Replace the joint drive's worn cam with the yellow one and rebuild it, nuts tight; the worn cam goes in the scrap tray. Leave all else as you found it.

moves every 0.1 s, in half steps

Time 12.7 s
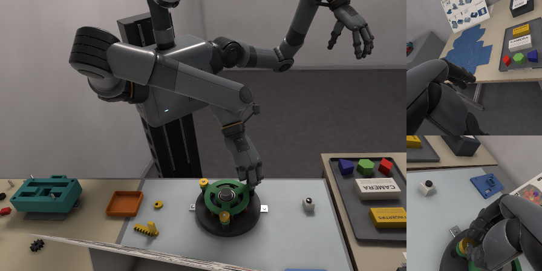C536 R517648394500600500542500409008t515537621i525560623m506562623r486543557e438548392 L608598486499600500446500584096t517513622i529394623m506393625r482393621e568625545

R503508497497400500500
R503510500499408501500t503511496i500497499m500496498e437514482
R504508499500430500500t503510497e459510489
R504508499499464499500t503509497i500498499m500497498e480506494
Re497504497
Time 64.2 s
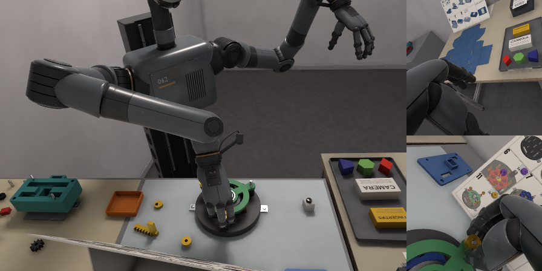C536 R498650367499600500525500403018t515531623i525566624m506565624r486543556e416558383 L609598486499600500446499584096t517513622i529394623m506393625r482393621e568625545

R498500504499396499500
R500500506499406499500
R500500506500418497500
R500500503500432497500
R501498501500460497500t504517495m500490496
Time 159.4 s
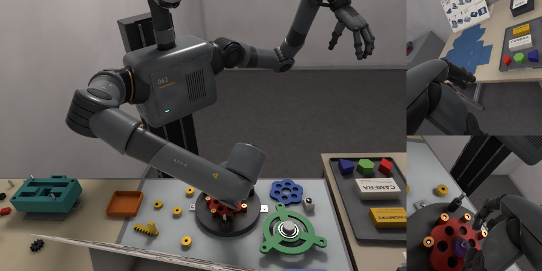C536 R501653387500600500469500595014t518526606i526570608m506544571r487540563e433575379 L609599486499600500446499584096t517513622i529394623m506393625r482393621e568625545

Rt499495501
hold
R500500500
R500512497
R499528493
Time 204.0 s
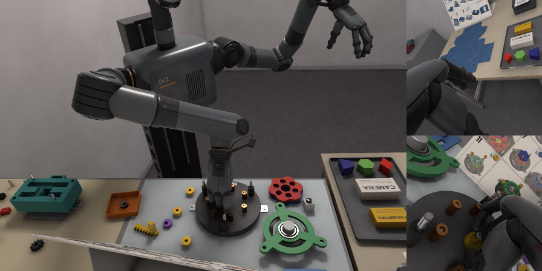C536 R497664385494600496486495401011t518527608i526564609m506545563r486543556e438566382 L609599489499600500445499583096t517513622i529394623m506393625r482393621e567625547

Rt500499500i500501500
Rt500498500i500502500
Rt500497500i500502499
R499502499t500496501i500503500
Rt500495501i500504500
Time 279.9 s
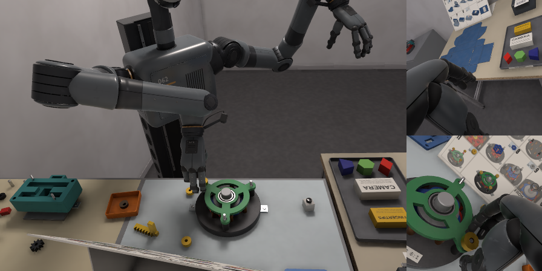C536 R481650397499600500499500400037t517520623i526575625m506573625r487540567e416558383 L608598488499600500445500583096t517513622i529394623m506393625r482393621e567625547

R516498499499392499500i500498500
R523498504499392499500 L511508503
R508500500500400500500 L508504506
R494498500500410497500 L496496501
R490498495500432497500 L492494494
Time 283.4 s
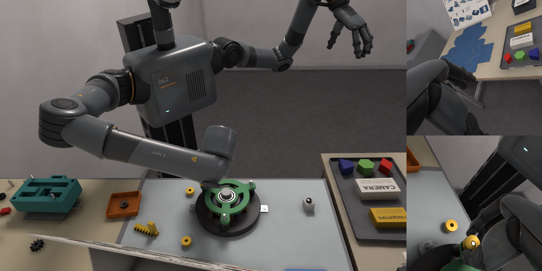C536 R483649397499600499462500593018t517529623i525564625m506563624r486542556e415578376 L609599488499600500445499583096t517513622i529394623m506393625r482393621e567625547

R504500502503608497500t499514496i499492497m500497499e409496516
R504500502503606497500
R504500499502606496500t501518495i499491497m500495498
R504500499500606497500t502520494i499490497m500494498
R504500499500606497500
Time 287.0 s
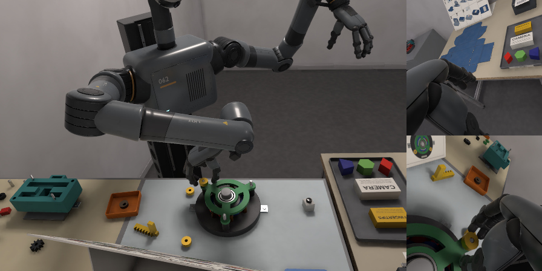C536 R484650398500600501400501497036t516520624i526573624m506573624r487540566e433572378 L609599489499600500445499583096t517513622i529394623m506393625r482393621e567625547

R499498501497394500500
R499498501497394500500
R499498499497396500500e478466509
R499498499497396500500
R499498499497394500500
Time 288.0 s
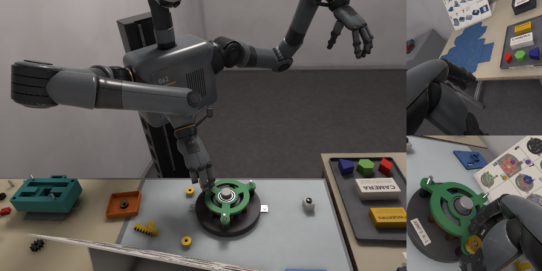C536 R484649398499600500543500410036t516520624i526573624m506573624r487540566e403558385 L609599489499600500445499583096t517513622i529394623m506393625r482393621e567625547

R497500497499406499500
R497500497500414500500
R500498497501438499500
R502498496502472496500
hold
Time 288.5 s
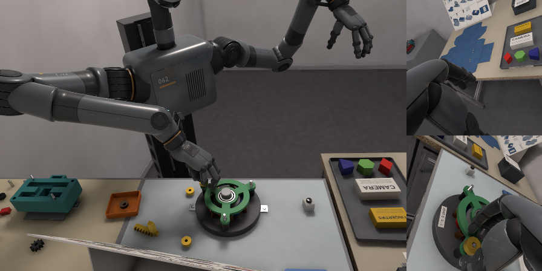C536 R484649398500600500589500454036t517520624i526573624m506573624r487540566e383564391 L609599489499600500445499583096t517513622i529394623m506393625r482393621e567625547

hold
hold
hold
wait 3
R499502499t500504500i500497500m500498500
R499502499500502500500t500509500i499492500m500492500
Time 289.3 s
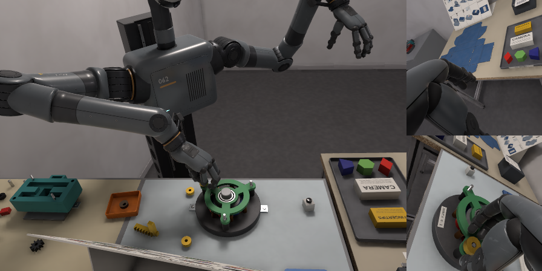C536 R484650398500600500588500453033t517522624i526571624m506572624r487540566e383564391 L609599489499600500445499583096t517513622i529394623m506393625r482393621e567625547

R497502500500506500500t500504499i500499500m500499500
R499500501500510500500t502517496i499492498m500492498r500501498
R500500500501520501500t504531489i499486496m500487495r500500497
R500500500501536501500t505540481i498479493m500481492r500500497
R503500500501566501500r500500497
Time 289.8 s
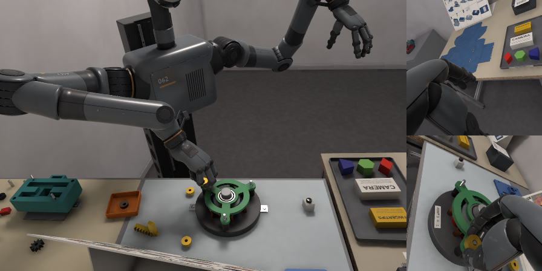C536 R483650398500600501576501434017t516532622i525565624m506566623r487540563e386563390 L609599489499600500445499583096t517513622i529394623m506393625r482393621e567625547

R501500499501592501500t505537481i498480493m500482492r500500497
R501500499499602501500r500500497
R501502499499606501500t507536482i498481493r500500497
R501502499501606501500t507533485i499483494m500484494e623502479
R499502499501606501500t507530487i499485495m500486495r500501498
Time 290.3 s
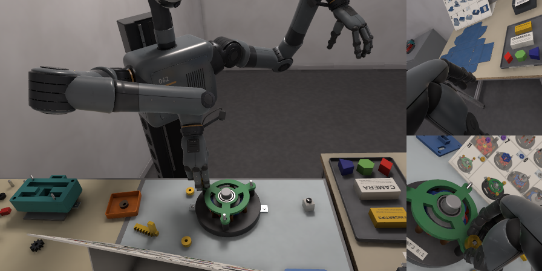C536 R484650398501600500490500401017t515531622i525565624m506565623r487540559e416561381 L609599489499600500445499583096t517513622i529394623m506393625r482393621e567625547

R497502500501606501500t506527489i499486496m500487496r500501498
R499502501501604501500t505525490i499487496m500489496
R499504501503606500500t504523491i499488496m500490496r500501499e551522496
R496504501503606500500t503521493r500501499e535516500
R496502501503606500500t503520493i499489497m500491497r500501499
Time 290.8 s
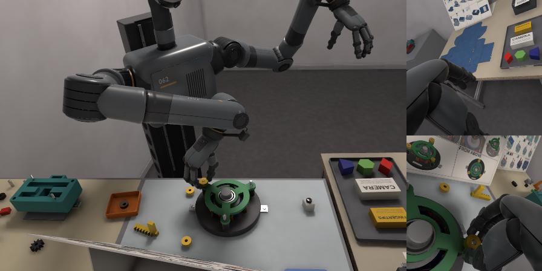C536 R484650397500600499411500454018t517531623i525566624m506565623r487542557e433566380 L609599489499600500445499583096t517513622i529394623m506393625r482393621e567625547

R497502503503604500500i499489497
R497502503503606500500t503523492i499488497m500491497
R497502503501606499500t503525491i499487496m500490496e476522489
R498502504503606497500t503526490
R498502504503606497500
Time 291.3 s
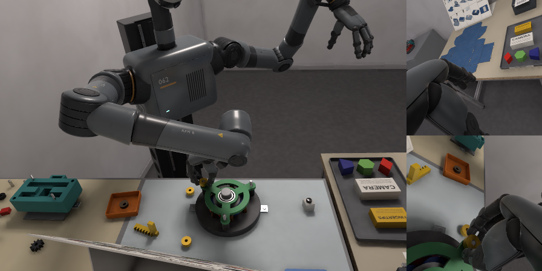C536 R484650397499600499412500548018t517530623i525565624m506564623r486543556e429573378 L609599488499600500445499583096t517513622i529394623m506393625r482393621e567625547

R498502504503606497500t503525490
R498502504503606497500e429506497
R500502503503606497500
R500502503501606499500
R500500503500606497500
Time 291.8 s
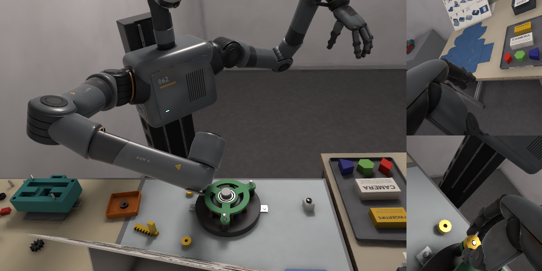C536 R483650397499600500491500600018t517530623i525565624m506564623r486543556e411576377 L609599488499600500445499583096t517513622i529394623m506393625r482393621e567625547

R501500501500606497500t503526490
R501500501502606496500
R500500500500606497500e411486539
R501500499500606497500
R501500499500604497500
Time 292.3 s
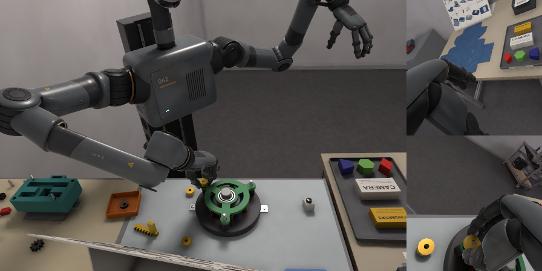C536 R483650398499600500578501562017t516530623i525565624m506564623r486543556e387573385 L609599489499600500445499583096t517513622i529394623m506393625r482393621e567625547

R503500497502592496500
R503498497503578497500e469472531
R503498497501566499500
R504498496500538500500
R504498496500514500500
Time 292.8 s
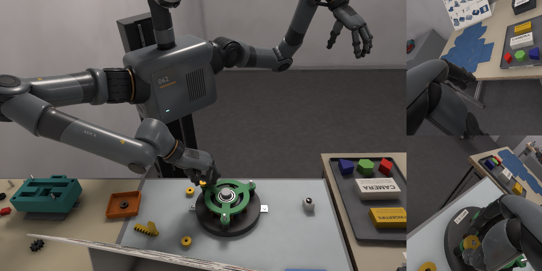C536 R483650398500600501599500510018t516530623i525565624m506564623r486543556e379568392 L609599489499600500445499583096t517513622i529394623m506393625r482393621e567625547

hold
hold
R504498496500498500500t502518494i499492498m500494498
R503496497500496500500t501505499i500498500m500498500
R503496497499494501500t500499500i500501500m500501500
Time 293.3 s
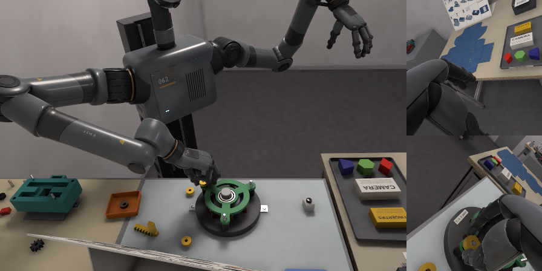C536 R483650398500600501599500511020t517529623i525566624m506565624r486543556e379568393 L609599489499600500445499583096t517513622i529394623m506393625r482393621e567625547

R503498497499490501500t500499500i500501500m500501500
R502500496499478501500t500499500i500502500m500502500
R500500497499464501500t500499500i500503500m500503500
R500502497499438501500t500494499i501506500m500506500r500499502e516526477
R500504500500412500500t500493500r500499505
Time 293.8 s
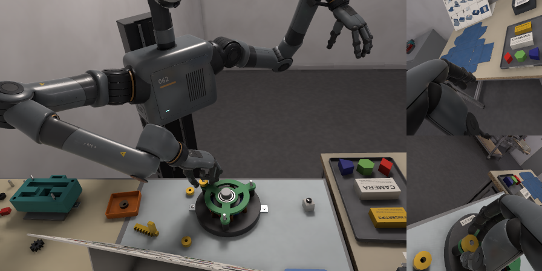C536 R483650398499600500588501547030t517524623i526571624m506569624r487542557e381571390 L609599489499600500445499583096t517513622i529394623m506393625r482393621e567625547

R500502500500398500500t500495500m500504500r500498507
R503500500500396500500m500502501r500498506
R503500503499396501500r500499505
R503500503499394501500e592506464
R501502501499394501500m500501500
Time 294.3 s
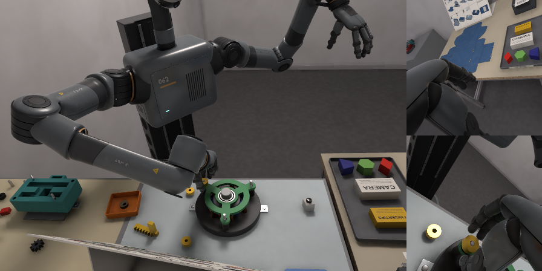C536 R484650398501600501510499599036t517520623i526573624m506573625r487540566e400576379 L609599489499600500445499583096t517513622i529394623m506393625r482393621e567625547

R500502500497396503500r500500501
R499500501497394503500
R499500501497394503500e586486496
R500500500496394501500
R500500500496394501500e569480507
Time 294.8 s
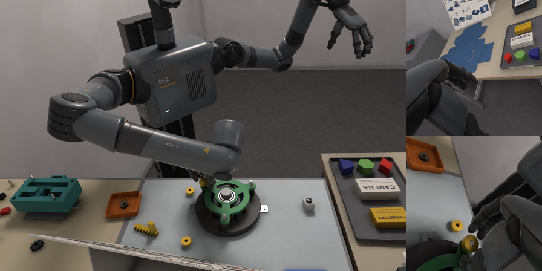C536 R484650398501600501423500564036t517520623i526573624m506573624r487540566e423575377 L609599489499600500445499583096t517513622i529394623m506393625r482393621e567625547

R499500501496394501500
R497500500496394501500
R499500499496396501500e535470514
R499498499496394501500
R500498500497394500500
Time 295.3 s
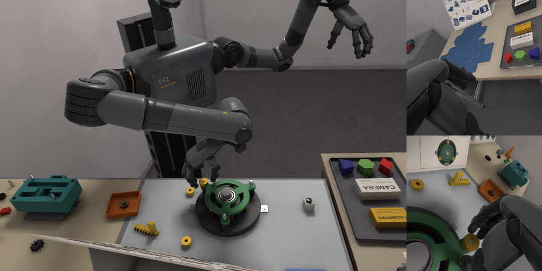C536 R484650398500600501404500471036t517520623i526573624m506573624r487540566e433569380 L609599489499600500445499583096t517513622i529394623m506393625r482393621e567625547

R500498500497394500500
R499500499497394500500
R499500499497394500500e464466509
R499498499499396499500
R499498501499394499500
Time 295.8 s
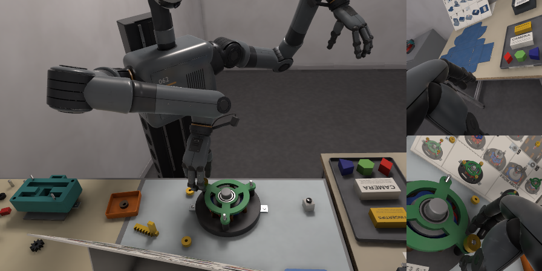C536 R484650397500600501472501404036t517520623i526573624m506573624r487540566e426561382 L609599489499600500445499583096t517513622i529394623m506393625r482393621e567625547

R499498501499394499500e410482509
R499498499497396500500
R499498499499396499500
R497500500500396500500
R496498498499404499500
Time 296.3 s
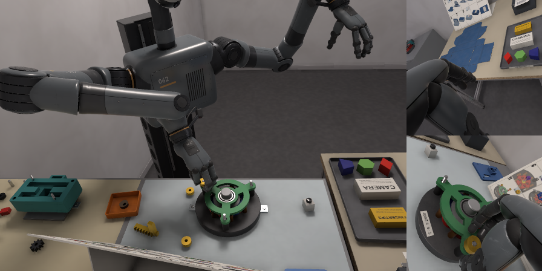C536 R484650398499600500563501423036t517520623i526573624m506573624r487540566e397561386 L609599489499600500445499583096t517513622i529394623m506393625r482393621e567625547

R497500497499412499500
R500500497501432499500
R502498496501466499500
hold
R501500499501500499500
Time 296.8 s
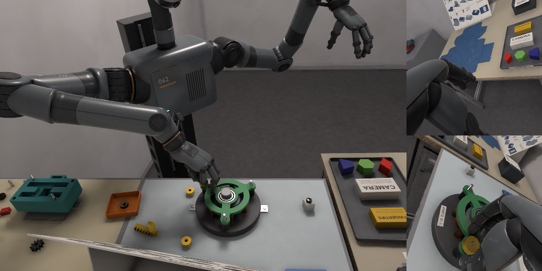C536 R484649398500600500589500454036t517520623i526573624m506573624r487540566e382565391 L609599489499600500445499583096t517513622i529394623m506393625r482393621e567625547

hold
hold
R499502499t500504500i500496500m500495500
R500502500500504500500t500510500i499491500m500490500
R500502500500506500500t500505500i500499500m500498500
R500502500500510500500t502518496i499492498m500492497r500501498
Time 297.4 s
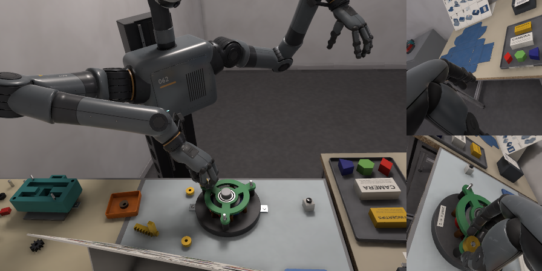C536 R484650398500600500588500452024t517526623i525567624m506567625r487540566e382565391 L609599489499600500445499583096t517513622i529394623m506393625r482393621e567625547

R499502501500520500500t500498500i500497500m500496500r500500501
R501500501501536501500t501510498i500495500m500494499r500500499
R501500501501564501500t503525491i499488496m500489495r500500498
R501502501501590501500t505539481i499481493m500482491
R501502501500604500500t505536483i499482493m500483492r500500497
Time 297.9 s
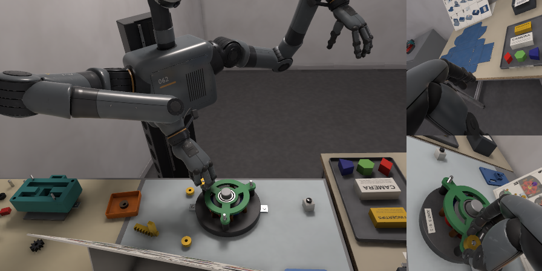C536 R483650398500600501556501417017t516531622i525564624m506564623r487540564e395563385 L609599489499600500445499583096t517513622i529394623m506393625r482393621e567625547

R501500501500608500500i498481493m500482492r500500497
R501502501501606501500t505533485i499482494m500483493e625502479
R501502501501606501500t505530488i499484495m500484494r500500497
R499502501500606503500t505526490i499486496m500486495
R499502501501606501500t504522492i499488496m500488495r500501497
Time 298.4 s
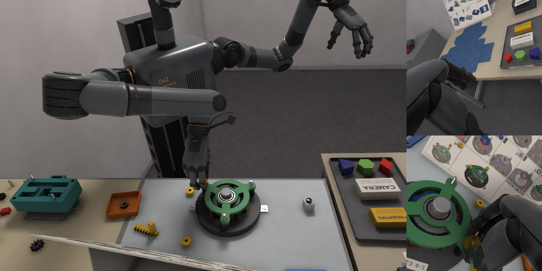C536 R484650397501600500462500408017t516531623i525565624m506564624r487540560e425565380 L609599489499600500445499583096t517513622i529394623m506393625r482393621e567625547

R499504501501606501500t503518494i499490497m500490496e555512501
R500502503503606500500t502515495i499491497m500491496r500501498e546496509
R500502503503608500500t502515496m500492498r500501498
R500502503503606500500t501515495m500492497e505520493
R499502501503606500500t501520494i499488497m500490496r500501499
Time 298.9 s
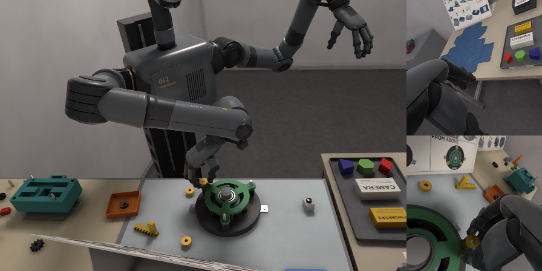C536 R484650397500600499402500481018t518530623i525565624m506564624r487542557e434568380 L609599489499600500445499583096t517513622i529394623m506393625r482393621e567625547

R500502503503606500500t501522492m500489495
R500502503503606497500t501523492i499487497
R500502503503606497500i499488496e449514490
R500502503503606497500t501522492m500490496
R500502503501606499500t502521493m500491497
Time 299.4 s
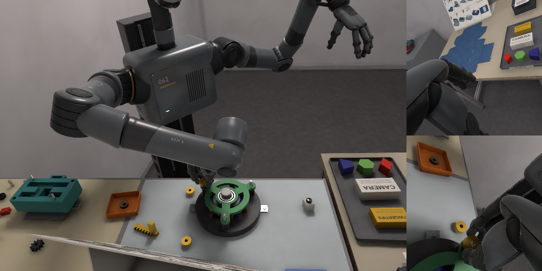C536 R484650397500600499423500564017t517530623i525564624m506563624r486543556e424573377 L609599488499600500445499583096t517513622i529394623m506393625r482393621e567625547

R500502503501606499500t502520493i499490497
R501500501503606497500m500492497
R501500501503606497500
R500500500503608497500t501520493i499491497
R500500500501606499500
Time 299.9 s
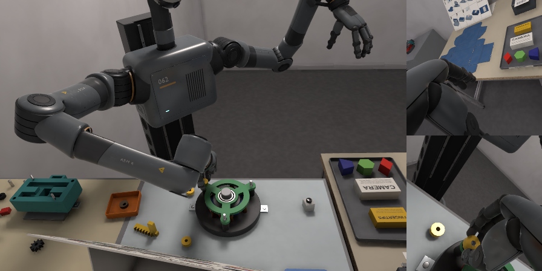C536 R483650398499600500521500598018t517529623i525564624m506563624r486543556e401575379 L609599489499600500445499583096t517513622i529394623m506393625r482393621e567625547

R501500499501606499500
R501500499500606497500
R501500499500602497500
R501498499502592496500t503521493i499490497m500491496
R501498499503580497500
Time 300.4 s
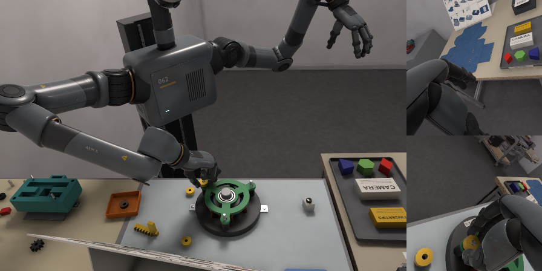C536 R483650398500600500591500541018t516530623i525564624m506563624r486543556e381572389 L609599489499600500445499583096t517513622i529394623m506393625r482393621e567625547

R503498497501566499500t503522493i499489497m500490496e486476521
R503498497501538499500
hold
R503498497500502500500
Rt502520493i499491497m500492497
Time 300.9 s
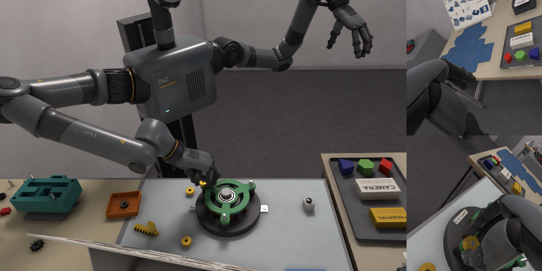C536 R483650398500600500599500510018t517529623i525564624m506563624r486543556e379569392 L609599489499600500445499583096t517513622i529394623m506393625r482393621e567625547

hold
Rt501513496i500494498m500495498
Rt500504499i500498499m500498499
R501498499500498500500t500499500i500501500m500501500
R501498499500494500500t500499500i500501500
R500498497500488503500t500499500i500502500m500502500
R500500497500478503500t500499500i500503500m500503500
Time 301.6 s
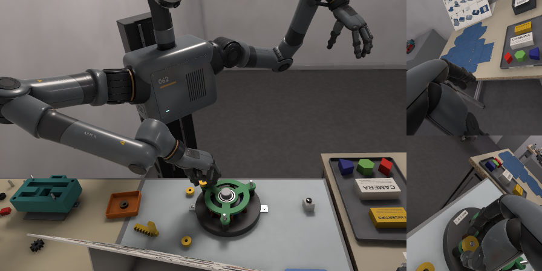C536 R484650398500600500599500514022t517526623i525566624m506564624r486543556e379569392 L609599489499600500445499583096t517513622i529394623m506393625r482393621e567625547

R500502500500462500500t500495500i501507500m500507500r500499502
R500502500500434500500t500493500m500507500r500499505
R500502500499412501500t500495500r500499505
R501502499499400501500t500498500m500503500r500499505
R503502500500396500500r500499505
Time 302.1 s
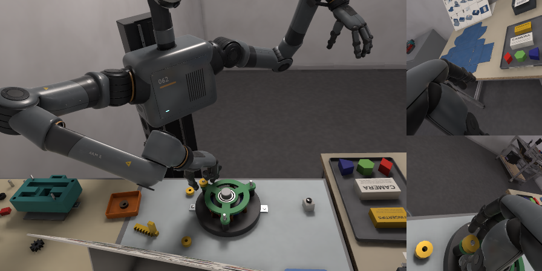C536 R483650398500600500577500564036t517520623i526573624m506572624r487541561e387574385 L609599489499600500445499583096t517513622i529394623m506393625r482393621e567625547

R503500503500394500500r500499505
R500500503499394501500
R500500503499394501500
R501502501497394503500
R501502501496394501500
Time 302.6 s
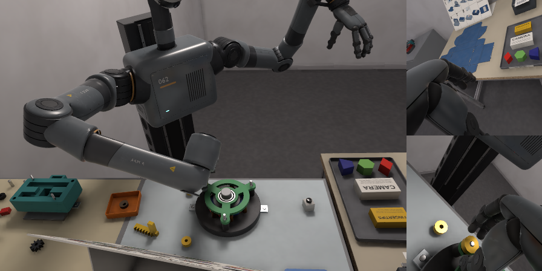C536 R484650398501600501479499598036t517520623i526573624m506573624r487540566e410578377 L609599489499600500445499583096t517513622i529394623m506393625r482393621e567625547

R500500500496394501500e586488496
R499500501496394501500e580476505
R499500501496394501500
R500500500496394501500
R499500499496394501500
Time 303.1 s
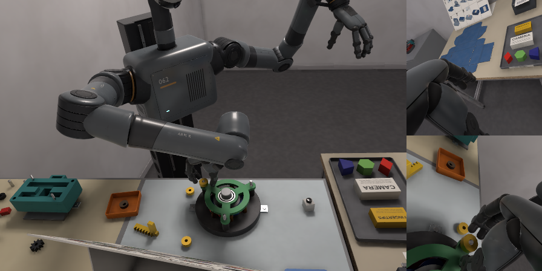C536 R484650398501600501407500537036t517520623i526573624m506573624r487540566e429574377 L609599489499600500445499583096t517513622i529394623m506393625r482393621e567625547

R499500499496394501500e533472513
R499500499497394500500
R499500499497394500500
R499500499497396500500
R500498500496394498500e480464511
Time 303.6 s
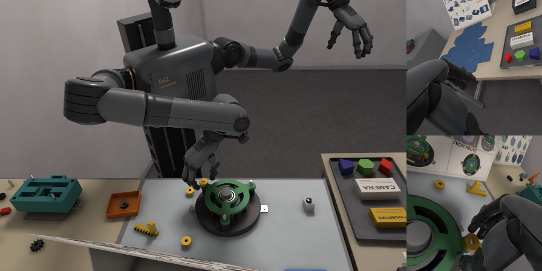C536 R484650398500600501418501443036t517520623i526573624m506573624r487540566e432567380 L609599489499600500445499583096t517513622i529394623m506393625r482393621e567625547

R500498500497394500500
R499498501497394500500
R497498500499394499500
R499498499499396499500e406480511
R499498499500396500500
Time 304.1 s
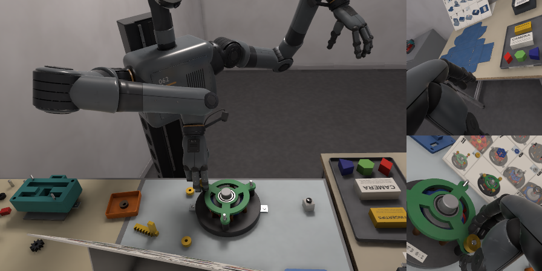C536 R484650398500600500502500400036t517520623i526573624m506573624r487540566e416560382 L609599489499600500445499583096t517513622i529394623m506393625r482393621e567625547

R497498500500394500500
R497498500499396499500
R499500499499404499500
R499500499500414497500
R500498497500436497500
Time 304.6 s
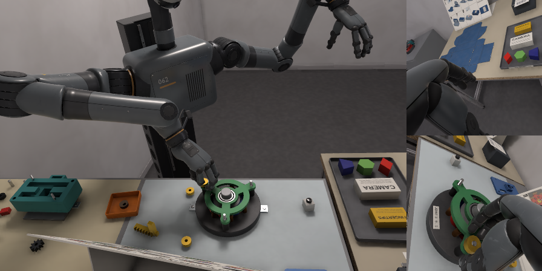C536 R483650398499600500581501442036t517520623i526573624m506573624r487540566e386565389 L609599489499600500445499583096t517513622i529394623m506393625r482393621e567625547

R500498494500468497500
R500500497
hold
hold
Rt500505500i500496500m500495500
